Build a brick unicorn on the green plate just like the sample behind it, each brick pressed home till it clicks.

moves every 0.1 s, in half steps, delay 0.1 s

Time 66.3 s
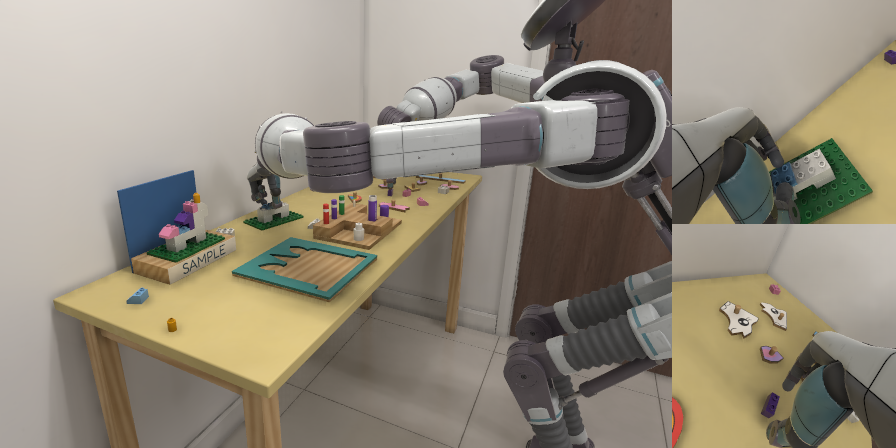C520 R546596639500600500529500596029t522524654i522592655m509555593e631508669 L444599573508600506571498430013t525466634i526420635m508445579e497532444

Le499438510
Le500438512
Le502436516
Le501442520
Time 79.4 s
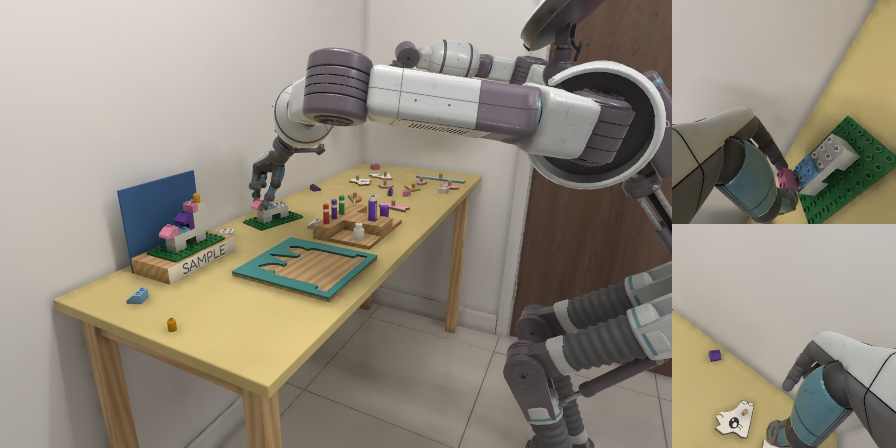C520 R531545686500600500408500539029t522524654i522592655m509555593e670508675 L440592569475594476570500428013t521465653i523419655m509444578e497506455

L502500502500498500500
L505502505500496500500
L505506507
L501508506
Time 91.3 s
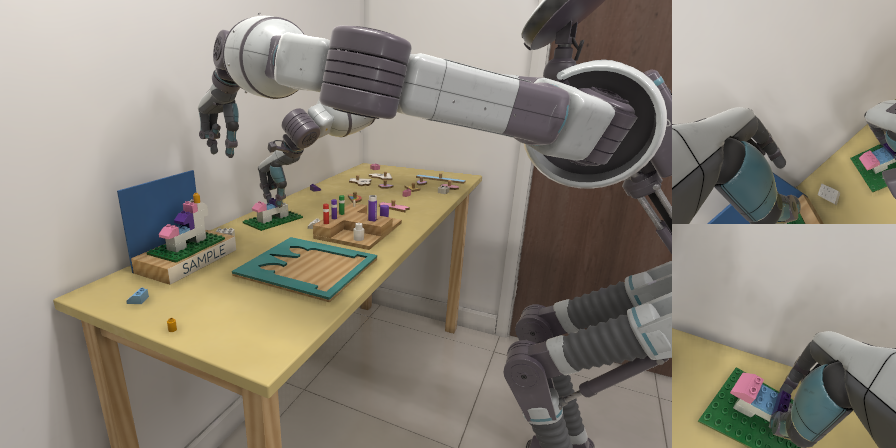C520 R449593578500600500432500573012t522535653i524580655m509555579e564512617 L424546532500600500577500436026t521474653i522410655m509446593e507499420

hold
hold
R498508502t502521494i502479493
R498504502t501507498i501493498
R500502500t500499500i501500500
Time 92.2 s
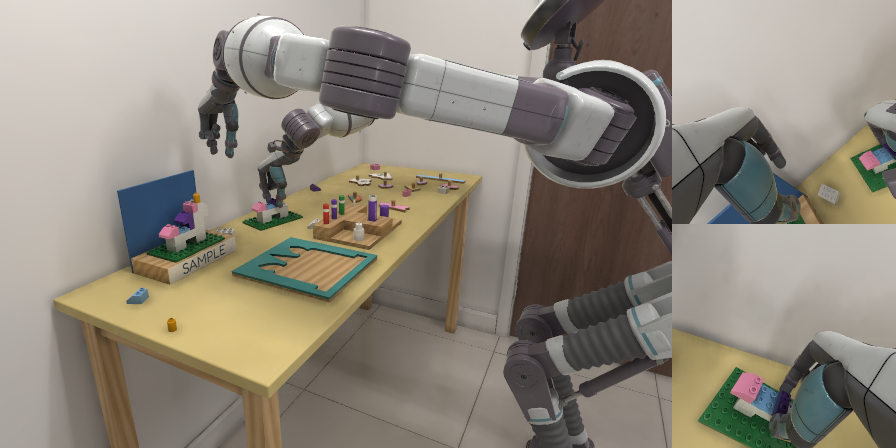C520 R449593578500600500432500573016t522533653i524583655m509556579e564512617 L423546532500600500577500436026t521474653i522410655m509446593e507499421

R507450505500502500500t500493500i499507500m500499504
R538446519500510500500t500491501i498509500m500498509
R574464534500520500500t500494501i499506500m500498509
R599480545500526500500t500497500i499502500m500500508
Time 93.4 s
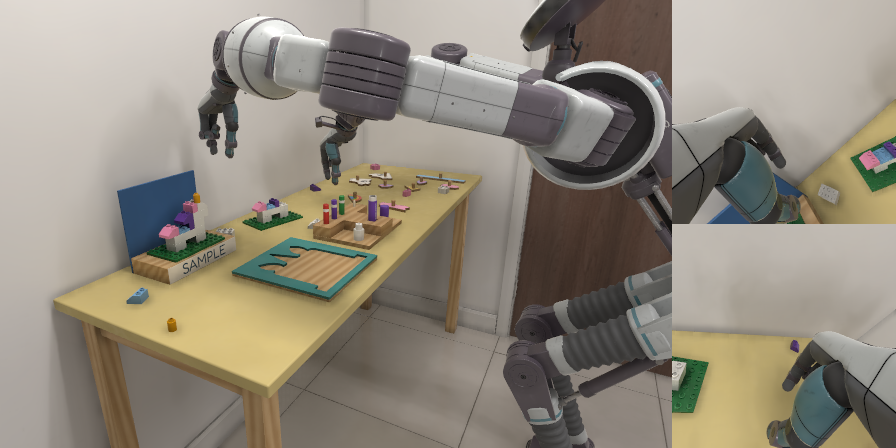C520 R495580599499600500469500595028t522524653i522592655m509554592e589498644 L423546532500600500577500436026t521474653i522410655m509446593e507500420

R607500548501530496500
R605500548501530496500
R605502548501530496500e567496543
R607500548500530498500e571496541
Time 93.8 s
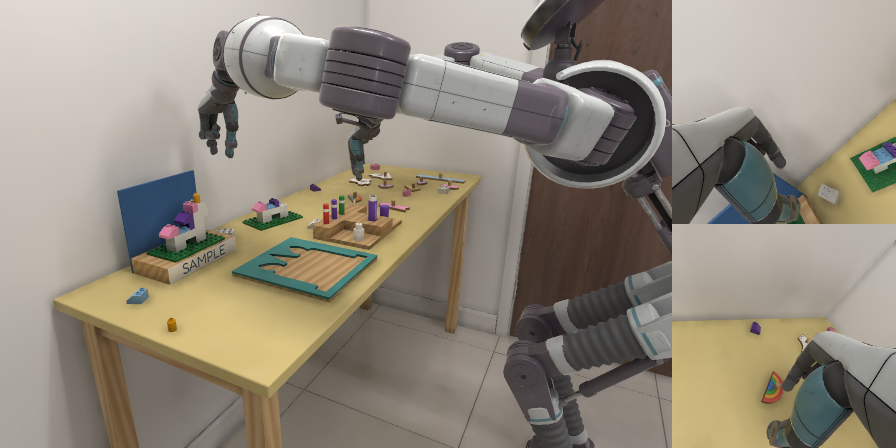C520 R516579609499600500489500599028t522524653i522592655m509554592e602497653 L423546532500600500577500436026t521474653i522410655m509446593e507499420

R609500548500530498500e576494540
R606502550500530498500e575472530
R606506550499528496500e577470526
R605508548499528496500
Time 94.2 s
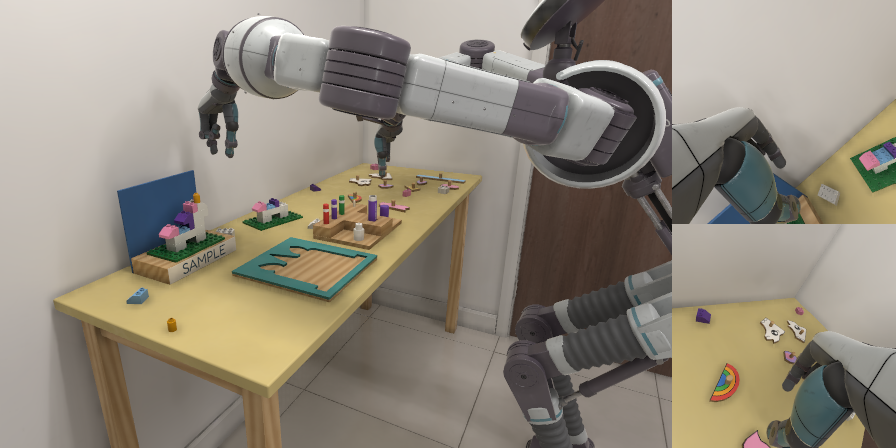C520 R537579619498600500509500600028t522524653i522592655m509554592e617495661 L423546533500600500577500436026t521474653i522410655m509446593e507499420

R607514548501530496500
R606518550500530498500
R606522550500530498500e589520530
R605524548500530498500e589520526
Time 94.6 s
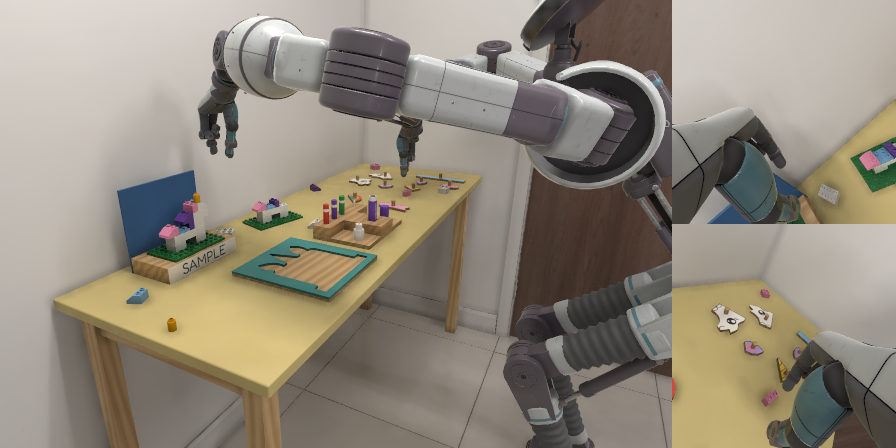C520 R558582629499600500528501596028t522524653i522592655m509554592e634496668 L423546532500600500577500436026t521474653i522410655m509446593e507499420

R603524548500528498500e592526522
R605526548500528498500e596532518
R605526548500528498500e601532515
R601526545500528498500
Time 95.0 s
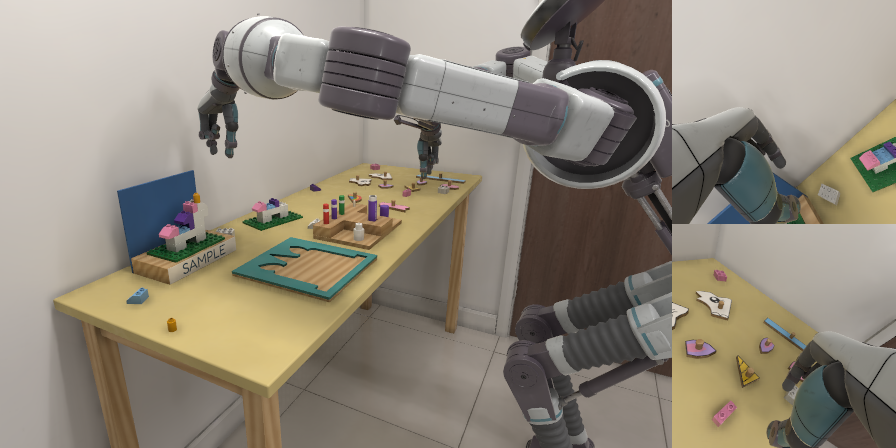C520 R579587639499600500546501589028t522524653i522592655m509554592e654501673 L423546532500600500577500436026t521474653i522410655m509446593e507499420

R592528540500526498500
R563536528500518498500e560542504
R532540514
R509528505500502498500
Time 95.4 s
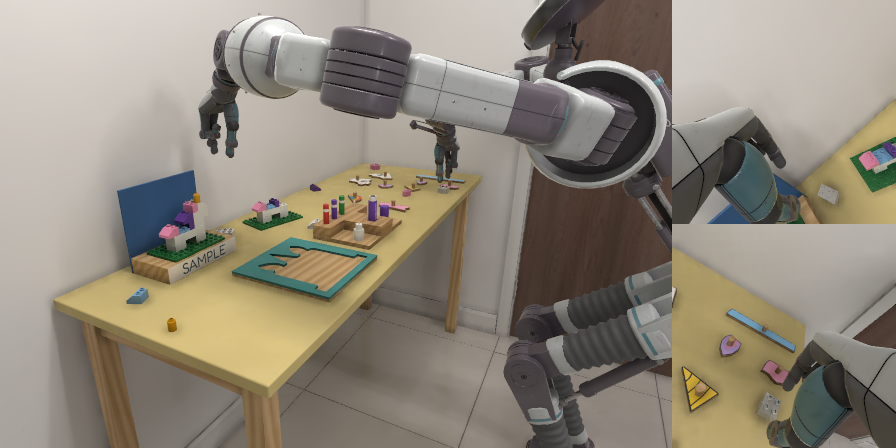C520 R594593646499600500559501581028t522524653i522592655m509554592e673508675 L424546533500600500577500436026t521474653i522410655m509446593e507499421

R500512502
hold
hold
hold
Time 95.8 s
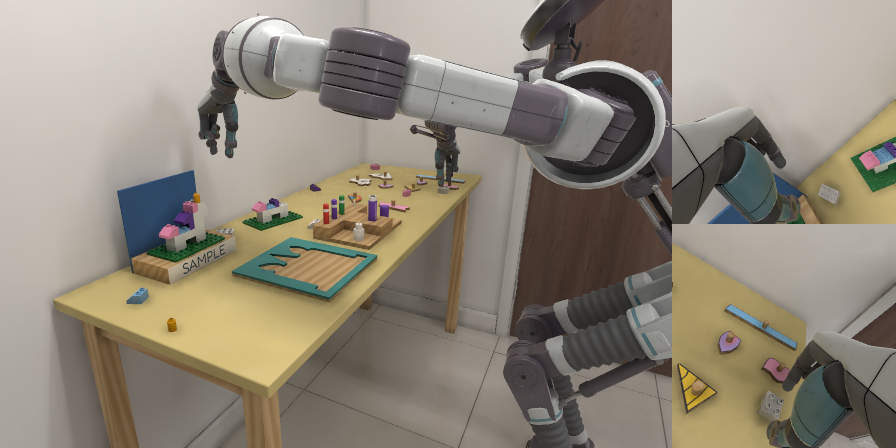C520 R595596646500600500560500580028t522524653i522592655m509554592e673511676 L423546532500600500577500436026t521474653i522410655m509446593e507499420

R499518506t500503500i500497500
R498534512t500505500i500494499
R500542512t500501500i500499500
R499536506t500501500i500498500
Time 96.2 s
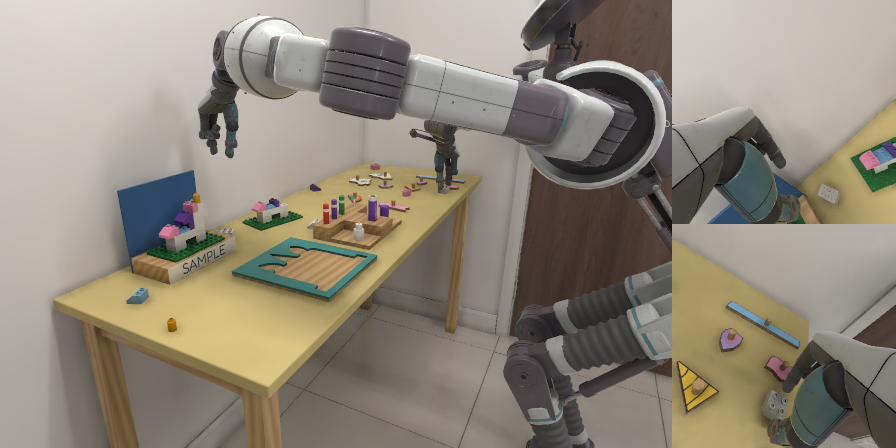C520 R595600648500600500559500580023t522527653i522588654m509554592e673512676 L423546532500600500577500436026t521474653i522410655m509446593e507499421

R500522502t500507499i501492499m500500498
R500508500t499500500i499500500m500500501
Rt500498500i500503500
hold
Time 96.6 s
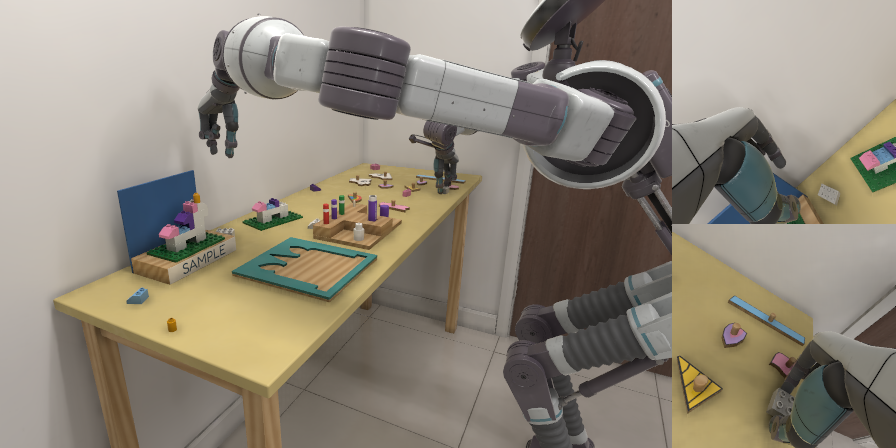C520 R595604648500600500560500580020t521530653i522586654m509554592e672514676 L423546532500600500577500436026t521474653i522410655m509446593e507499421

hold
Rt500503500i500497500
Rt500504500
Ri500496500
Rt499503500i500496500
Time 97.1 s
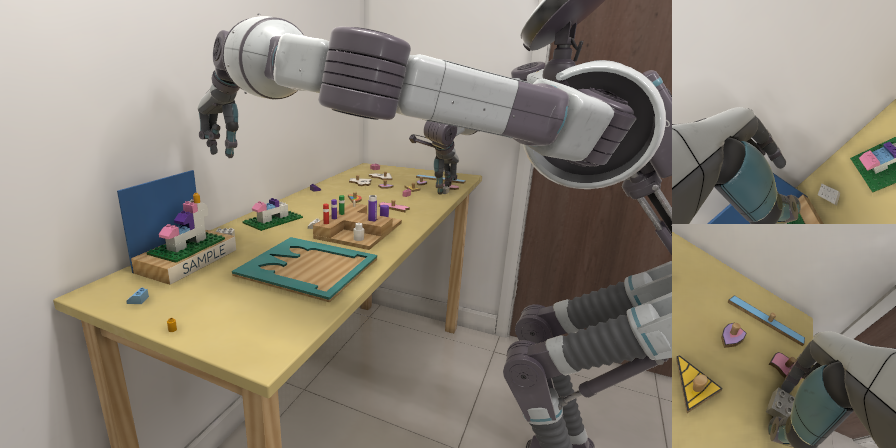C520 R595604648500600500560500580020t522529653i522587654m509554593e672514676 L423546532500600500577500436026t521474653i522410655m509446593e507499421

Rt499503500i500496500
Ri501496500
Rt500503500i500496500
Rt501500500i500499500
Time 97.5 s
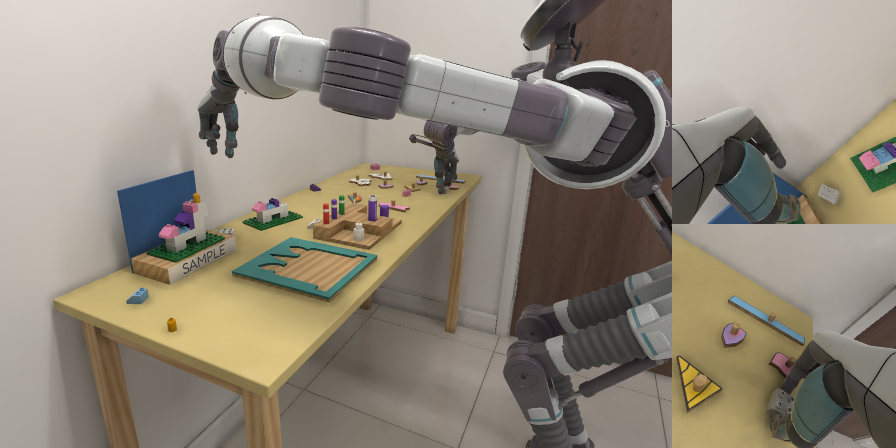C520 R595604648500600500560500580015t521533653i523583655m509554593e672514676 L423546532500600500577500436026t521474653i522410655m509446593e507499421

Rt501506499i501494499m500500497
Rt501511497i501489497m500499496
R500486500t501513497i502488497m500499496
R500460500t501513497i502487496m500500496
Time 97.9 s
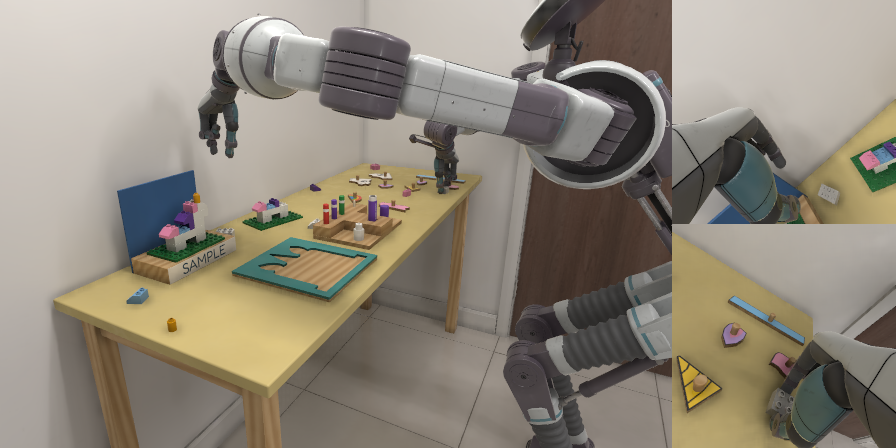C520 R595604648500600500560500580013t521534653i523581655m509554591e672514676 L423546532500600500577500436026t521474653i522410655m509446593e507499421

R481440491500494500500m500500496e492472497
R447440477500486500500i502487497m500500496e452462498
R416448463500478500500m500500496e416454495
R401458455500472498500
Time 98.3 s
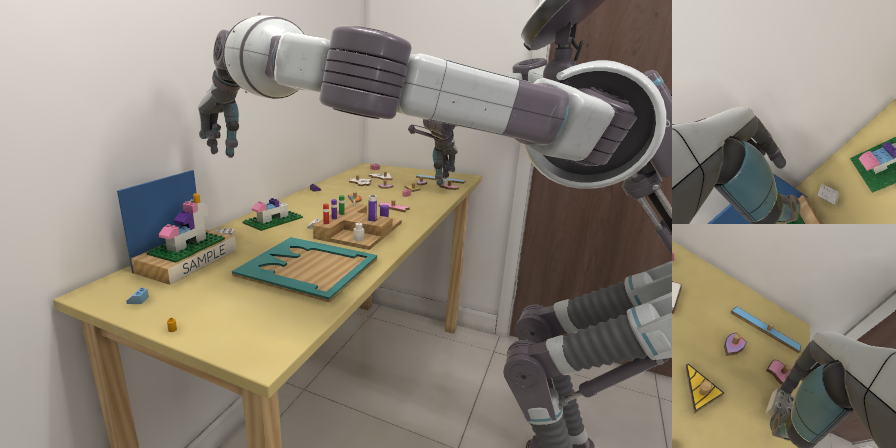C520 R591594646499600500556500583012t521534653i523581654m509553586e670509676 L424546533500600500577500436026t521474653i522410655m509446593e507499421

R399462455500470498500m500500496
R399460455500470500500
R401462455500472502500
R399462455500472502500m500501498e412466477
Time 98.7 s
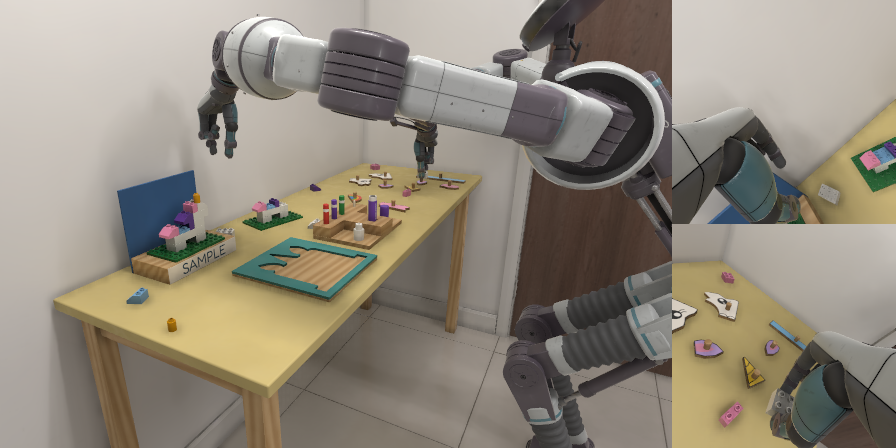C520 R571586637501600500539499592013t521534653i523581655m509554581e649502673 L423546532500600500577500436026t521474653i522410655m509446593e507499421

R397468454500470502500e415468473
R395472452500470502500e415470469
R397482452500470502500m500501499e419480469
R395484454500470502500e421484468
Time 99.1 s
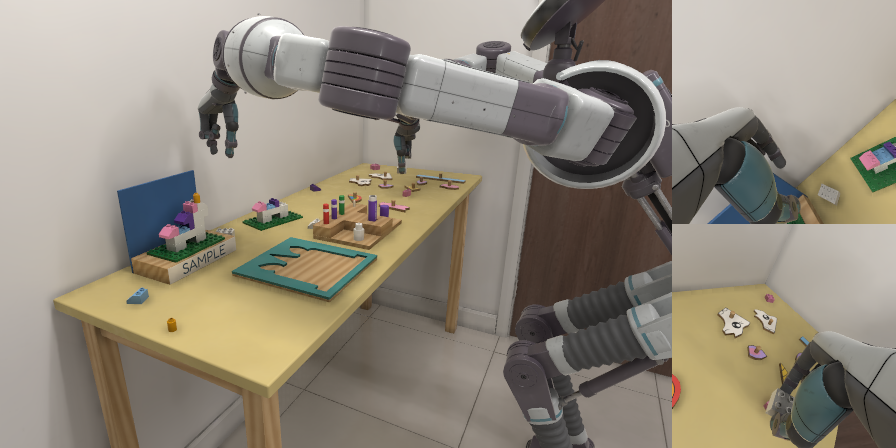C520 R551579627501600500519499598013t521534653i523581655m509555579e631496667 L423547532500600500577500436026t521474653i522410655m509446593e507499421

R395492452498468502500e424490466
R395498452498468502500e426494464
R393500452500468502500
R393500454499470504500
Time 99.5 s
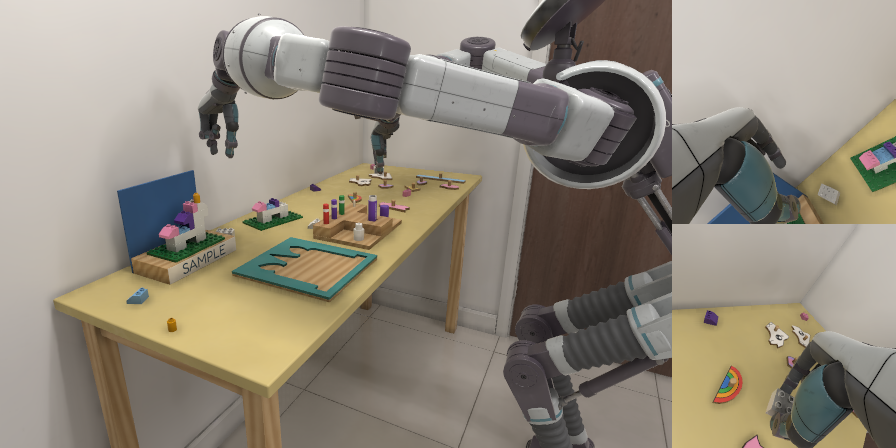C520 R530577618501600500498500600013t521534653i523581655m509555578e615493660 L423546533500600500577500436026t521474653i522410655m509446593e507499421

R393500454499470504500
R395502454500470502500
R395504452500468502500e437504458
R393506452499468504500e439504456
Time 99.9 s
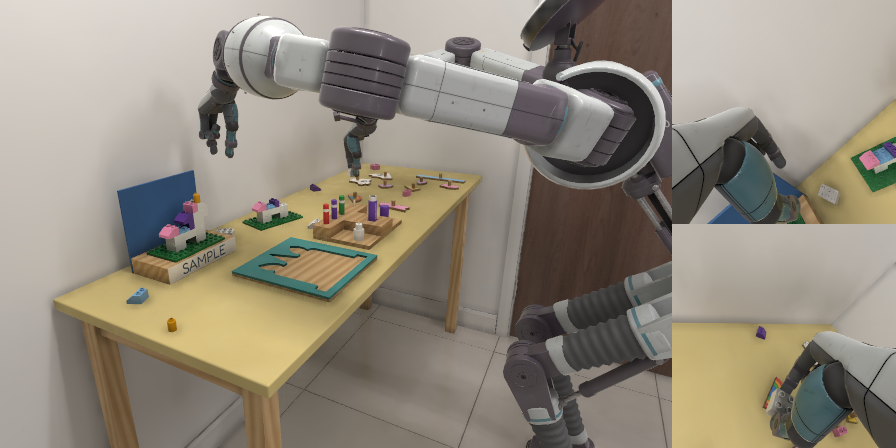C520 R508577608501600500477500597013t521534653i523581655m509555578e600494651 L423546532500600500577500436026t521474653i522410655m509446593e507499421

R393510454499468504500
R393512454499470504500
R395514456500470502500
R395512456500468502500
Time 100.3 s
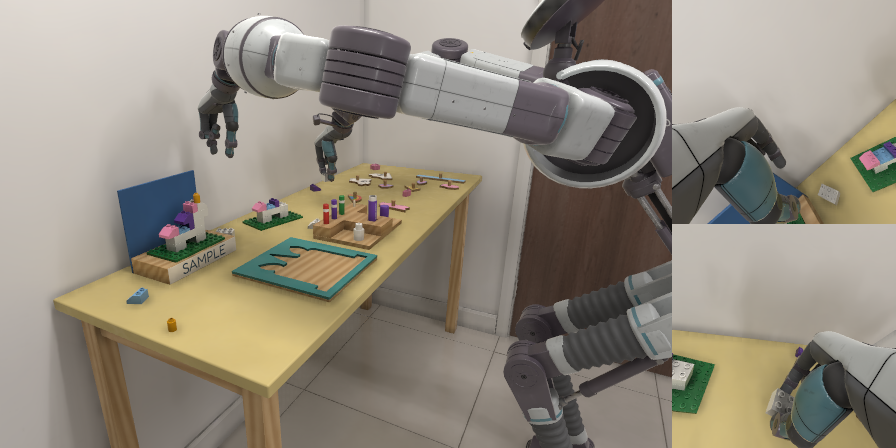C520 R487578597501600500457500590013t521534653i523581655m509555578e587495641 L423546532500600500577500436026t521474653i522410655m509446593e507499421

R395512456499468504500
R395512454499470504500
R404520459499472504500
R421530468499478504500t502513497
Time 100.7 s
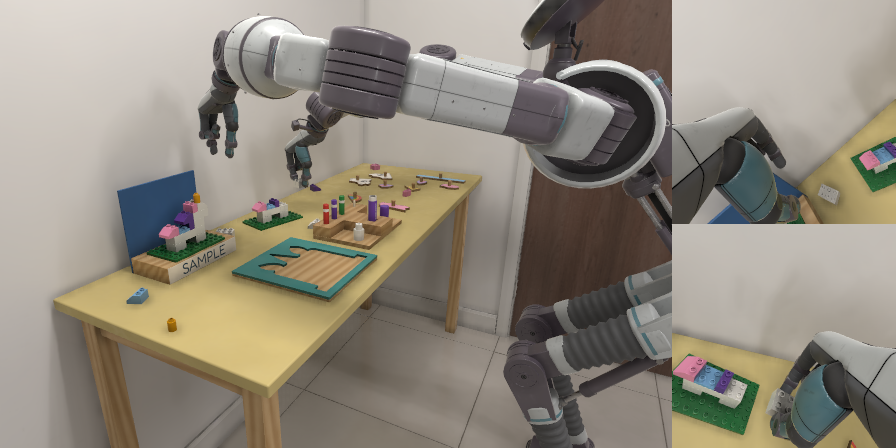C520 R466581588502600500438501579013t521534653i523581655m509555578e576501630 L423546532500600500577500436026t521474653i522410655m509446593e507499421

R448542481499486504500
R477544491499492504500
R496536501
R501520504500500502500
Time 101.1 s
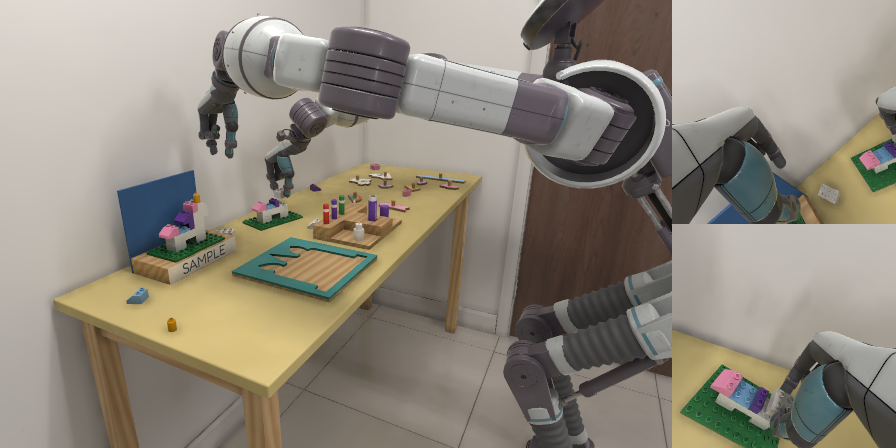C520 R454587582501600500430500571013t521534653i523581655m509555578e569507623 L423546532500600500577500436026t521474653i522410655m509446593e507499421

hold
hold
hold
R498504498500504500500
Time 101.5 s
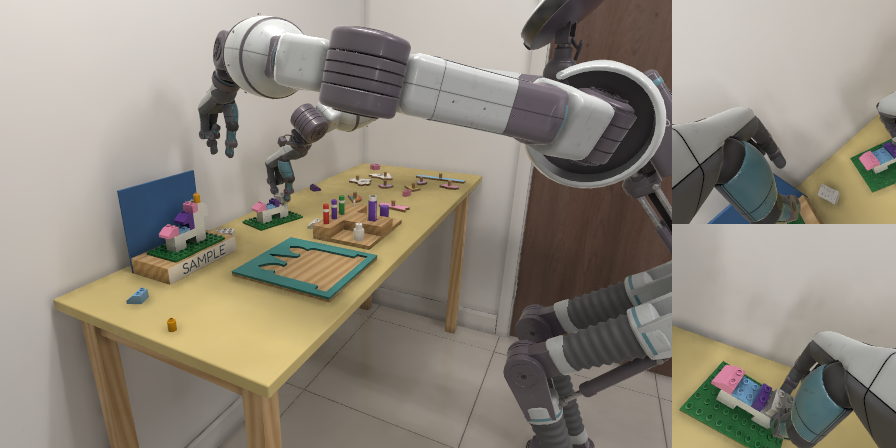C520 R454590583500600500430500571013t521534653i523581655m509555578e569508624 L423546532500600500577500436026t521474653i522410655m509446593e507499421

R496506498500506500500
R495508495
R496506499
R498506500
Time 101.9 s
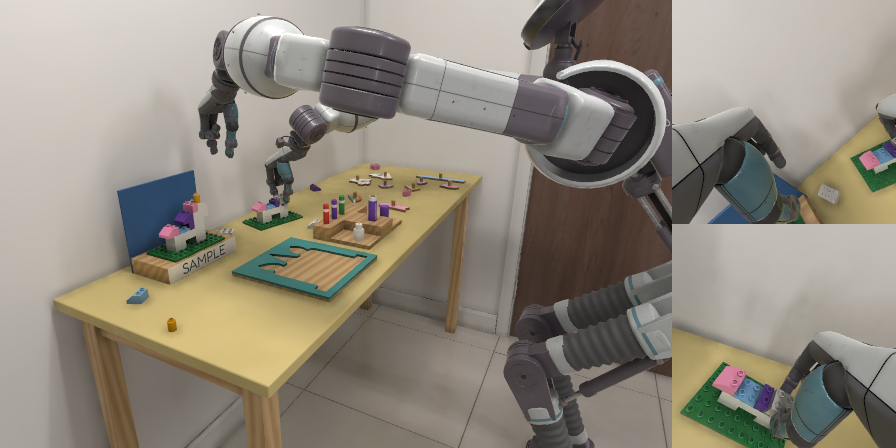C520 R454591582500600500431500573013t521534653i523581655m509555578e568509622 L423546532500600500577500436026t521474653i522410655m509446593e507499421

R500504502
R500504502
hold
hold
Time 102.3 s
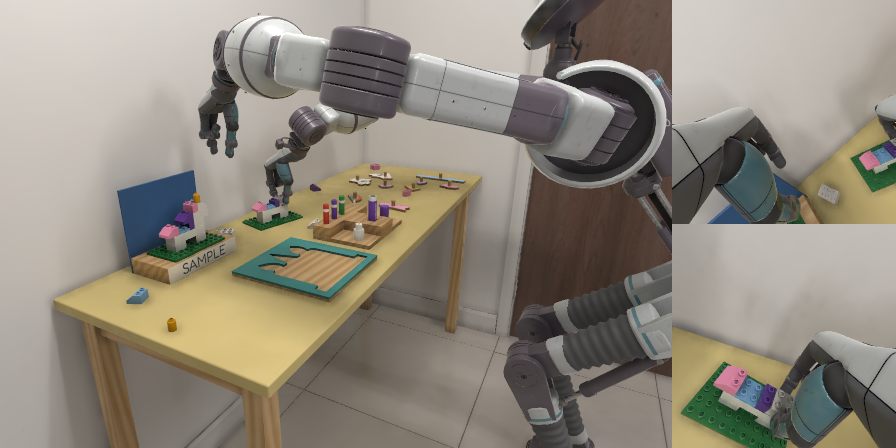C520 R453592582500600500431500573013t521534653i523581655m509555578e568510622 L423546533500600500577500436026t521474653i522410655m509446593e507499421

R500506500t503517496i502485496m500500501
R500512500t504526493i504476492
R500516500t504528491i504474490
R498520500t504528491i504473490
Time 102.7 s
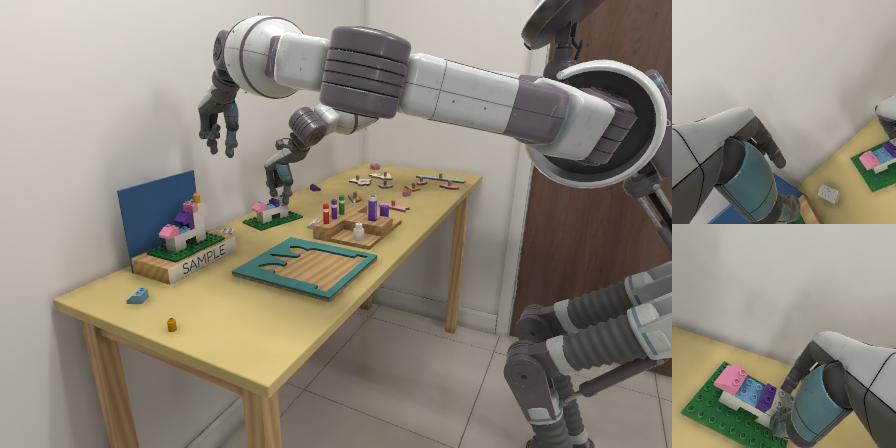C520 R453592582500600500431500573012t522535653i524580655m509555579e568510622 L424546532500600500577500436026t521474653i522410655m509446593e507499421

R498524502t504528491
R500524502m500500499
Rt503528491i505473490
hold
